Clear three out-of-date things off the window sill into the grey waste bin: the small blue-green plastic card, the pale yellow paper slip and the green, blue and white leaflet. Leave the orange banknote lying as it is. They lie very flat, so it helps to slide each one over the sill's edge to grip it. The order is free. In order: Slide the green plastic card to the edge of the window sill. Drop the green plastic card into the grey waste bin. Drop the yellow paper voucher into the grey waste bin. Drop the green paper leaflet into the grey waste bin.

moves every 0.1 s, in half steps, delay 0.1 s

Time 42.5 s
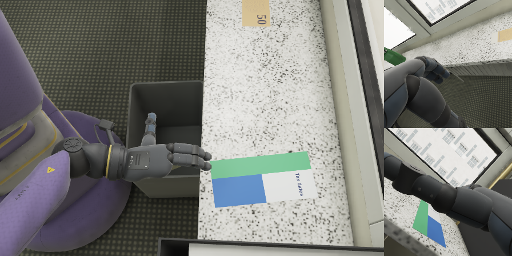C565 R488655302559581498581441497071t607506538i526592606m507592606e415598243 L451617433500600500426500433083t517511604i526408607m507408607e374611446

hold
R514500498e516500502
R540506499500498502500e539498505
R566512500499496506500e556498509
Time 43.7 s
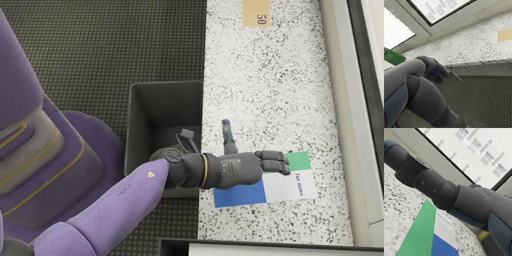C565 R528665302549587502587450504068t608509532i526592606m507592606e443599252 L451617433500600500426500433083t517511604i526408607m507408607e374612446

R570524495499496504500
R544528499500496504500
R516528500
R502526498500500500500
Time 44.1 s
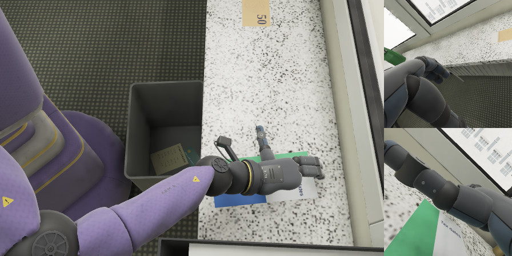C565 R544672301546589504589454508068t608509532i526592606m507592606e450605261 L451617433500600500426500433083t517511604i526408607m507408607e374612446

R498520498
R490512499
R480504499i500499501m500499501
R469502498i500497501m500497501e490494487
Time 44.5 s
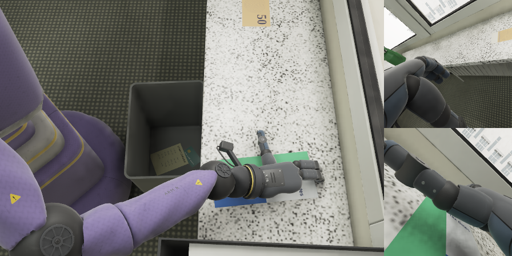C565 R545676301546589504588454508069t608509532i526594606m507594606e449610263 L451617433500600500426500433083t517511604i526408607m507408607e374612446

R461502497i500494502m500494502e488490483
R457502497i500491502m500491502e484492482
R455502498i500489502m500489502e484492482
R455504498i500488502m500488502
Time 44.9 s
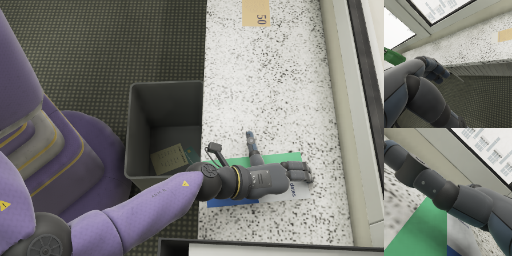C565 R538676300546589504588454508069t608509532i526594606m507594606e445608260 L451617433500600500426500433083t517511604i526408607m507408607e374611446

R455504496i500489502m500489502
R457506495i500491501m500490501
R459508497i500493501m500493501
R468500498i500496500m500496500
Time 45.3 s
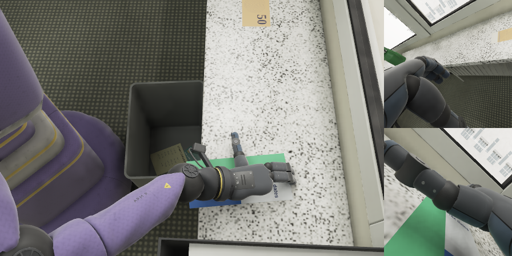C565 R530676300547588504588453508065t608509532i526589607m507589607e441606256 L451617433500600500426500433083t517511604i526408607m507408607e374611446

R480486499i500499500m500499500
R484470498i500502500m500502500
R480456499500500500500i500506499m500506499e505456479
R456460499500504498500i500505499m500505499e491464477
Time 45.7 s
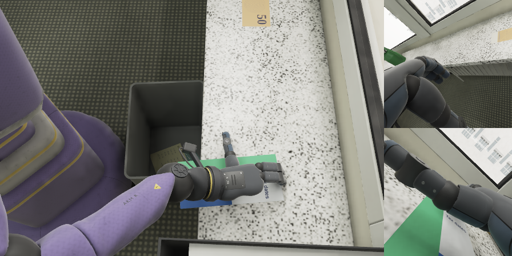C565 R526673299546589504589454508064t608509532i526588607m507588607e440602252 L451617432500600500426500433083t517511604i526408607m507408607e374611446

R423478497500506496500i500502500m500502500e461488475
R404492494499508494500e436504474
R400496490499510494500e429512479
R398496493499510494500e427512483
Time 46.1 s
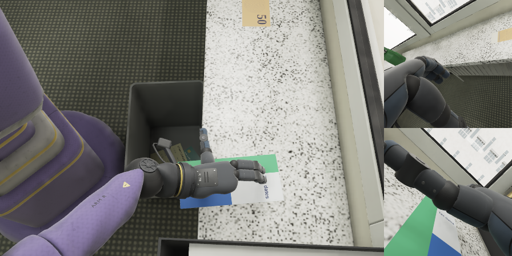C565 R512668298548588502588452504068t608509532i526592607m507592607e432598247 L451617433500600500426500433083t517511604i526408607m507408607e374612446

R400496492499508494500e426510487
R406496494501508494500e428508491
R419498494501508494500e439506494
R443498495e457504497
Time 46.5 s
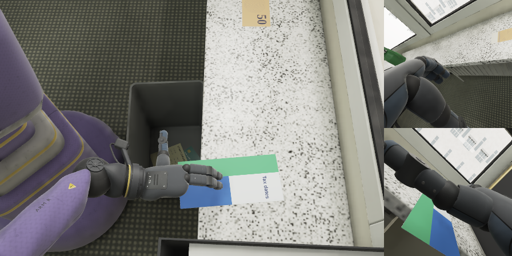C565 R491667296552586499585448498068t608509532i526592607m507592607e415600243 L451617433500600500426500433083t517511604i526408607m507408607e374611446

R475498497
hold
hold
hold
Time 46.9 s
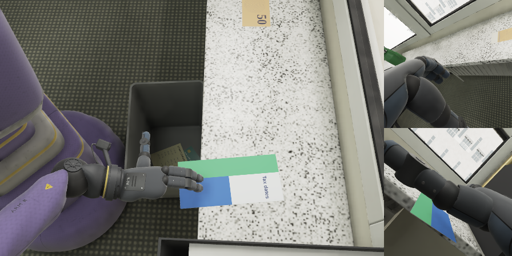C565 R484667296553585498585447496068t608509532i526592607m507592607e410600243 L451617433500600500426500433083t517511604i526408607m507408607e375612446

hold
R496496500
R496498500
R496498500
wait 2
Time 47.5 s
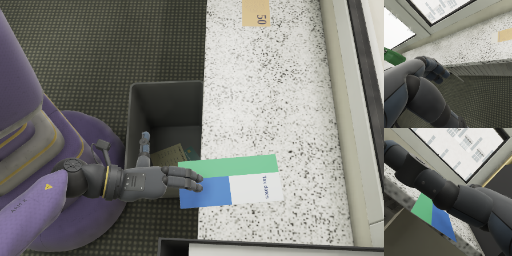C565 R483667296553585498585447496068t608509532i526592607m507592607e409600243 L451617433500600500426500433083t517511604i526408607m507408607e374612446

R502500500499502490500t491490527i500495500m500495500
R508504499499502478500t473483550
R512506501498500470500t448482562
R514508502498500466500t426492551i500496500m500496500
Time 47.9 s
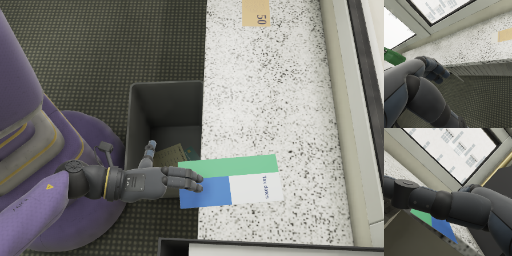C565 R485668296562579497578438496077t595496565i526588607m507588607e407604244 L451617433500600500426500433083t517511604i526408607m507408607e374612446

R514510502498500464500t430501530i500496500m500496500
R514508502498500466500
R512506501498500470500i500496500m500496500
R510506501499500476500t493505501i500496500m500496500
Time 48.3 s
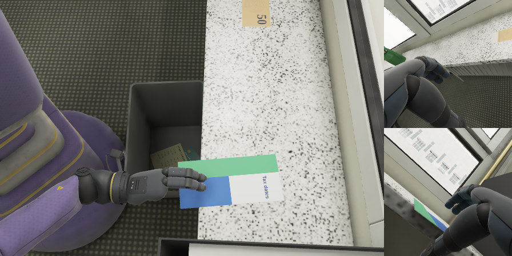C565 R489670297580560496560420497076t520492605i526584607m507584607e405615251 L451617433500600500426500433083t517511604i526408607m507408607e374612446

R504502501500500486500t499505500
R500498502t500504500i500496500m500496500
Rt500503500i500496500m500496500
Rt500503500i500496500m500496500
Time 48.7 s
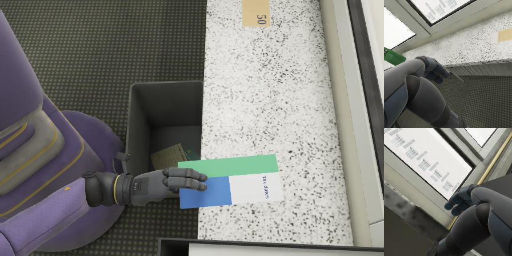C565 R491671297585553496553415497066t517498606i526580607m507580607e406619254 L451617433500600500426500433083t517511604i526408607m507408607e375612446

Rt500504500i500496500m500496500
Ri500496500m500496500
Rt500503500i500495500m500495500
Rt500503500i500495500m500495500
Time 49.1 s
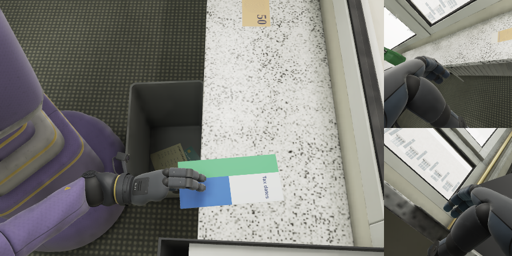C565 R491671297585553496553415497058t517502606i526575607m507575607e406619254 L451617433500600500426500433083t517511604i526408607m507408607e375612446

Rt500503500i500495500m500495500
Rt500503500i500495500m500495500
Rt500503500i500495500m500495500
Rt500504500i500494500m500494500
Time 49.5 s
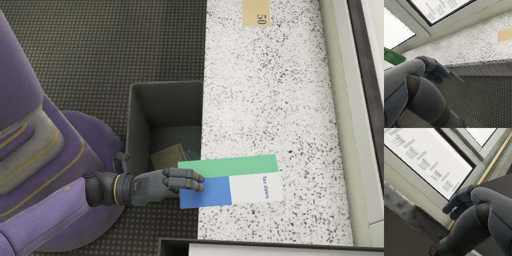C565 R491671297585553496553415497049t517505606i526569607m507569607e406619254 L451617433500600500426500433083t517511604i526408607m507408607e375612446

Ri500494500m500494500
Rt500504500i500494500m500494500
Rt500504500i500494500m500494500
Rt500504500i500494500m500494500
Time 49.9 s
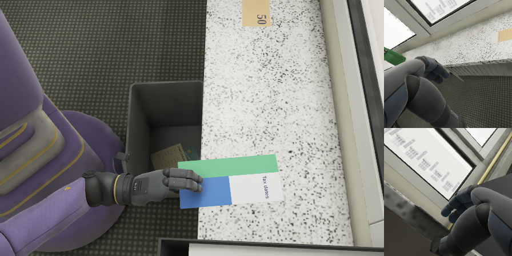C565 R491671297585553496553415497038t517509606i526562607m507562607e406619254 L451617433500600500426500433083t517511604i526408607m507408607e375612446

Rt500505500i500494500m500494500
Rt500505500i500494500m500494500
Rt500505500i500494500m500494500
Rt500506500i500494500m500494500
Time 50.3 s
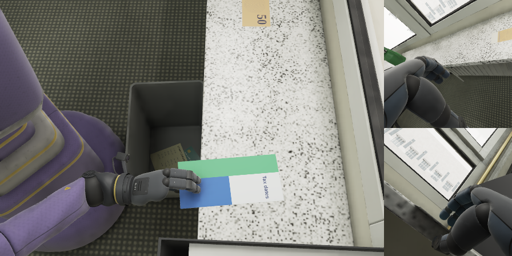C565 R491671297585553496553415497026t517514606i526555607m507555607e406619254 L451617433500600500426500433083t517511604i526408607m507408607e375612446

Rt500506500i500494500m500494500
Rt500507500i500494500m500494500
Rt500507500i500494500m500494500
Rt500507499i500495499m500495499
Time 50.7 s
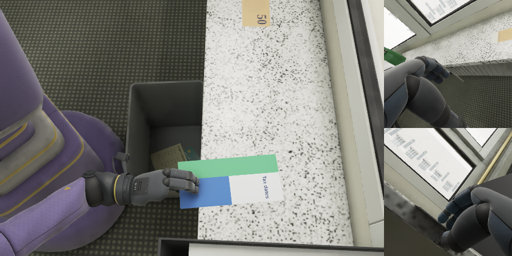C565 R491671297585553496553415497012t517520606i526548607m507548607e406619254 L451617433500600500426500433083t517511604i526408607m507408607e374612446

Rt500507499
Rt500509498i500493497m500496498
Rt501519494i500486492m500492496
Rt503527488i500480487m500488493
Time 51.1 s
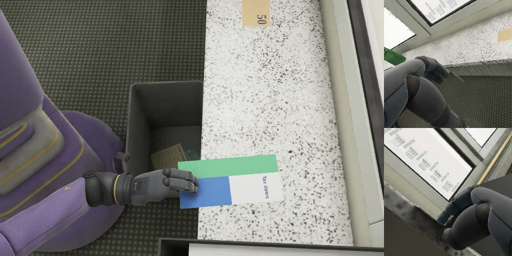C565 R491670297585553496553415497003t517527605i526546607m507546607e406619254 L451617433500600500426500433083t517511604i526408607m507408607e374612446

Ri500479486m500487493
Rt503522490i500478486m500486493
Rt502521491
hold
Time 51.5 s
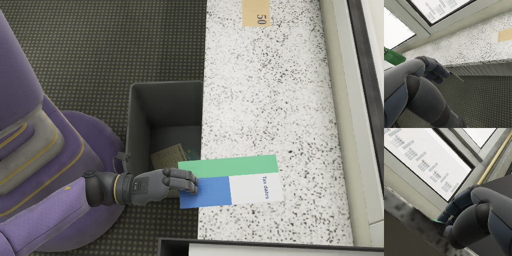C565 R491670297586552496552414497000t517532604i526544606m507544606e406619254 L451617433500600500426500433083t517511604i526408607m507408607e375612446

hold
R492496499
R484482500
R469470508501498506500
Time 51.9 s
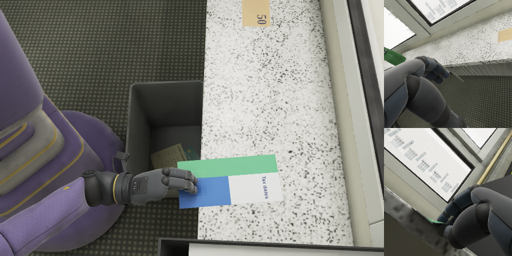C565 R490669297585552496552415497000t517531604i526543606m507543606e406619254 L451617433500600500426500433083t517511604i526408607m507408607e375612446

R458462519499498508500e483472480
R446466537499496512500t503522490i500482488m500490495e480476484
R436478554500494516500e473488493
R429488563499492520500e470498502
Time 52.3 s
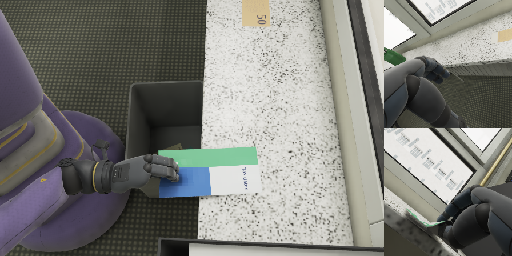C565 R480662303581558498558419499000t517531604i526542606m507542606e401613250 L451617432500600500426500433083t517511604i526408607m507408607e374611446

R430490565499492520500e470502506
R430490565500492520500e473506509
R430488565500492520500
R430490565499492522500
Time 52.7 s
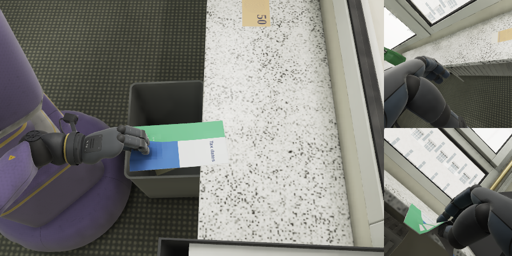C565 R465660318571570502570429503000t517531604i526542606m507542606e395613251 L451617433500600500426500433083t517511604i526408607m507408607e374611446

R432490565499492520500
R437490560500492518500
R446492551500494516500e478516519
R464494533501496512500
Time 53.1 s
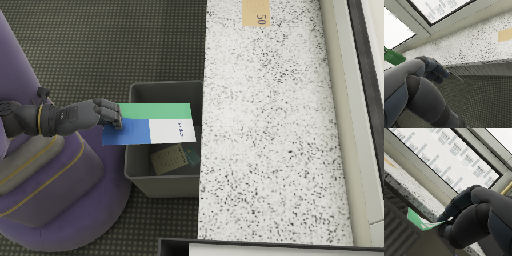C565 R451659331560580505579440507000t517531604i526542606m507542606e387617256 L451617433500600500426500433083t517511604i526408607m507408607e374611446

hold
R496498500
hold
hold
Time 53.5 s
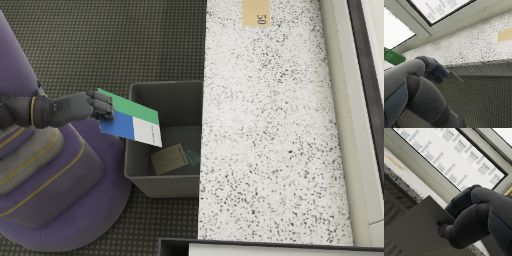C565 R448658334557582506581443508000t517532604i526542606m507542606e385618257 L451617433500600500426500433083t517511604i526408607m507408607e374611446

R503518512499502504500
R511544527499504508500i500481487m500489494
R519568542499506512500
R522582550500508516500
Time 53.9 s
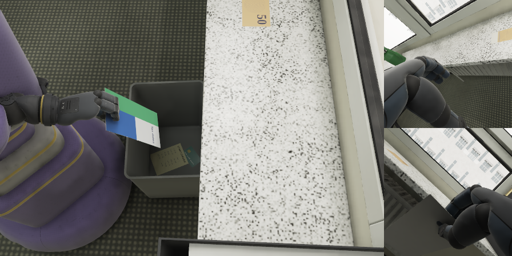C565 R449665338554584504584446506000t517532604i526542606m507542606e385622261 L451617433500600500426500433083t517511604i526408607m507408607e374611446

R523586554500508518500
R523588554500510518500e524556578
R523588552500510516500e547550569
R522588548500508514500e552540562
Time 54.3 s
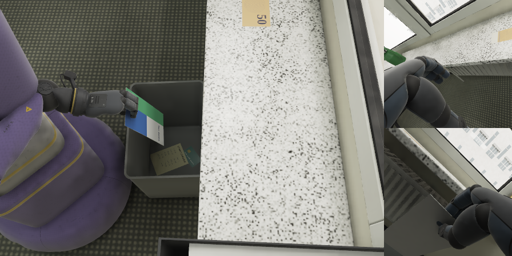C565 R454685350543590501590457500000t517532604i526542606m507542606e388635278 L451617433500600500426500433083t517511604i526408607m507408607e374611446

R519588542499506512500e558532557
R515586536501504512500e551526556
R514584529501504508500e553520552
R509586525501502506500e553516554
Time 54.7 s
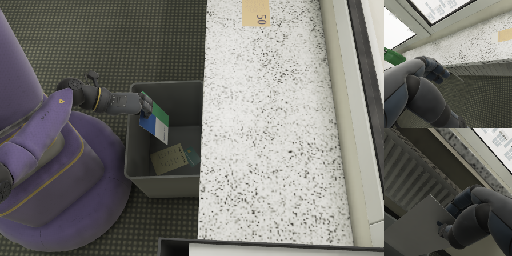C565 R458706359534594499594466497000t517532604i526542606m507542606e400643291 L451617433500600500426500433083t517511604i526408607m507408607e374611446

R510584519500502504500e551512556
R508584517e538510564
R506576515500502502500
R503564512
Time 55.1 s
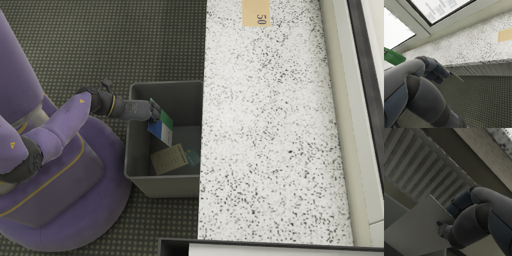C565 R461725364533595499594467495000t517532604i526542606m507542606e410646304 L451617433500600500426500433083t517511604i526408607m507408607e374611446

R501540508
R500514502
hold
R500496498500500502500
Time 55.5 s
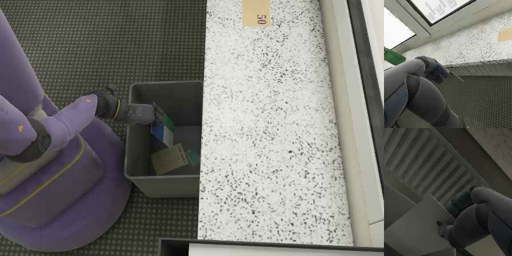C565 R461733365532595499595468495000t517532604i526542606m507542606e412646314 L451617433500600500426500433083t517511604i526408607m507408607e374611446

Rt503520491i500481486m500489493
hold
Rt502518493i500483488m500490494
R498494500t501509497i500492495m500495497
R498488500t500499500i500501500m500501500
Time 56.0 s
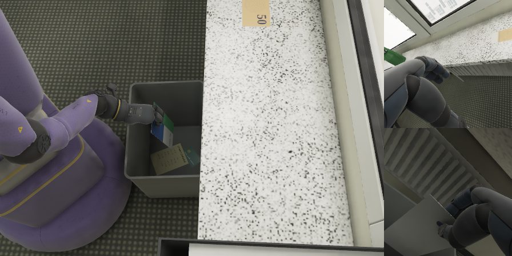C565 R461732365531595499595469495000t517532604i526542606m507542606e412646313 L451617433500600500426500433083t517511604i526408607m507408607e374611446

R495464495t500498500i500503500m500503500
R489436491t500496500i500504500m500504500
R484418488t500486501i500518500m500518501
R484412488t500472501i500524500m500527500
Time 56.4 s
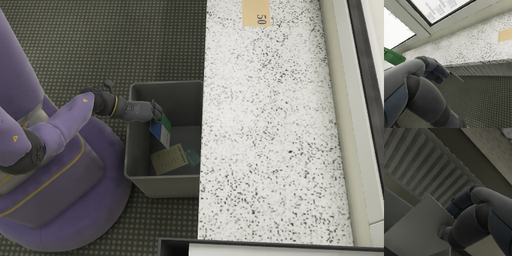C565 R460725365531595499595469495000t517529604i526545606m507545606e410646306 L451617433500600500426500433083t517511604i526408607m507408607e374611446

R486412488t500468502i500535500m500531501e491490445
R484414488t500471499i500533500m500532500e496490452
R487436490t500482498i500524499m500523499e494492468
R493472495i500514499m500514499
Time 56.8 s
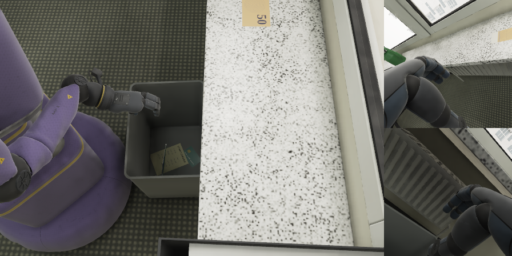C565 R457706362531595499595469495064t517498606i526578608m507578608e407644293 L451617433500600500426500433083t517511604i526408607m507408607e374612446

hold
hold
hold
R498496500500498500500
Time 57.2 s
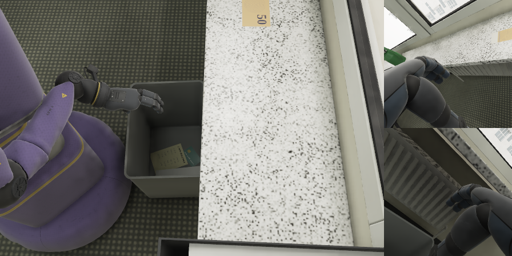C565 R456703361531595499595469495083t517490604i526591607m507591607e406643291 L451617433500600500426500433083t517511604i526408607m507408607e374611446

hold
R498498500
hold
hold
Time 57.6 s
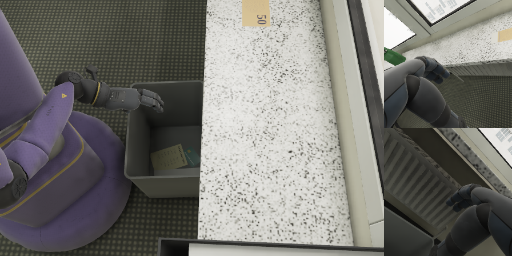C565 R456703361531595499595469496083t517490604i526591607m507591607e406643291 L451617433500600500426500433083t517511604i526408607m507408607e374611446

hold
hold
hold
hold
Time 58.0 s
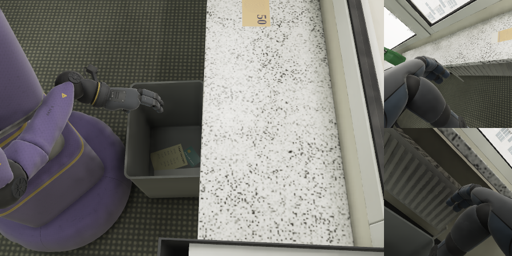C565 R456703361531595499595469496083t517490604i526591607m507591607e406643291 L451617433500600500426500433083t517511604i526408607m507408607e374611446

hold
hold
hold
hold
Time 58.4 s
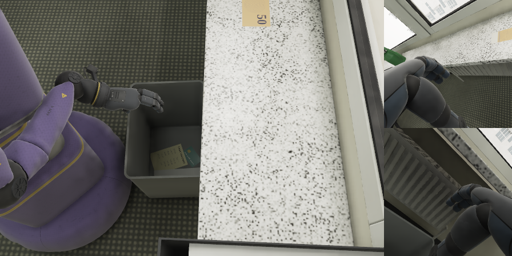C565 R456703361531595499595469496083t517490604i526591607m507591607e406643291 L451617433500600500426500433083t517511604i526408607m507408607e374611446

done
